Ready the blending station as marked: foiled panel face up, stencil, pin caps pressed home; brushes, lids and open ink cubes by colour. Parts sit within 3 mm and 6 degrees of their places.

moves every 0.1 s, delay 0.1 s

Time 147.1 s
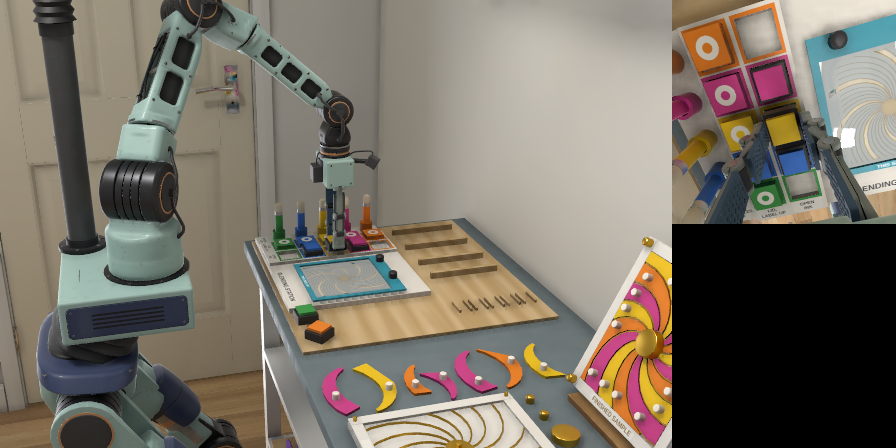C521 R500672665500600499526499403039e434549641

hold
R500500500
R500503500
R500505500
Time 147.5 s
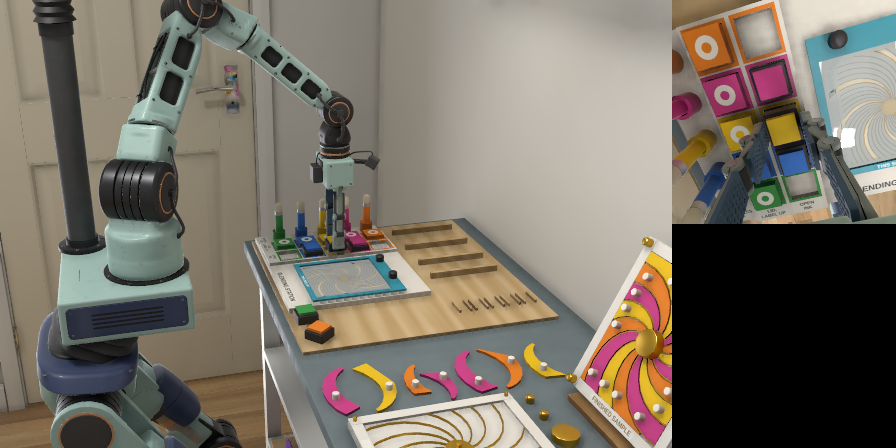C521 R500672664500600499526499403039e434549641

R500506500
R500506500
R500504500
hold
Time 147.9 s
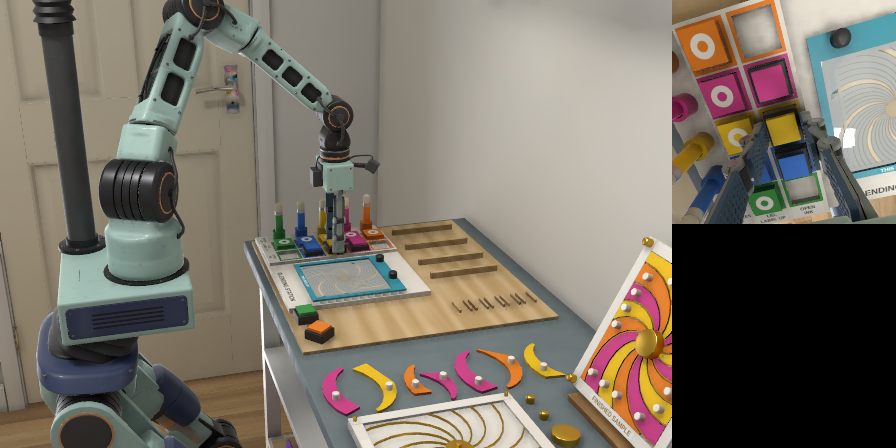C521 R500675664500600499526499403039e435550642

hold
R500500501500500500504
hold
R500500500
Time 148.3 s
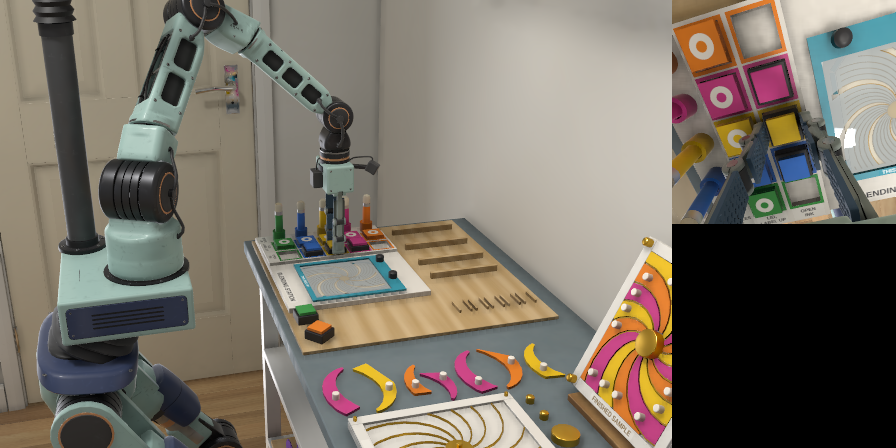C521 R500675665500600499526499403042e435550642

hold
hold
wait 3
R500486499
R500473494500499500500
